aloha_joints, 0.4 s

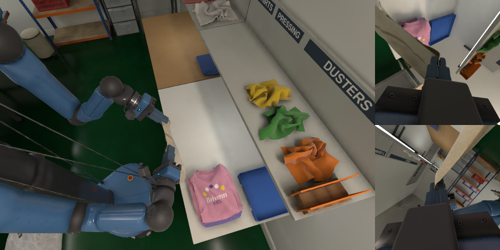R joints 14 5 114 76 -96 70, 491 -96 403, 26 93 -26, -69 0 -72, 3. L joints -21 0 137 7 -87 104, 491 33 403, 67 -37 -64, 69 0 72, 5. Torso joints 836. Base. Camera 513 -362 1002, 9 51 -86, 97 -22 -3
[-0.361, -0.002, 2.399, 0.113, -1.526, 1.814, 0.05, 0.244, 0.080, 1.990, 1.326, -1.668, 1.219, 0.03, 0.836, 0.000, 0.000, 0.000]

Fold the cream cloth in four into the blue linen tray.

[-0.360, -0.003, 2.401, 0.114, -1.527, 1.813, 0.03, 0.245, 0.078, 1.995, 1.326, -1.668, 1.221, 0.06, 0.836, -0.009, -0.095, -0.008]
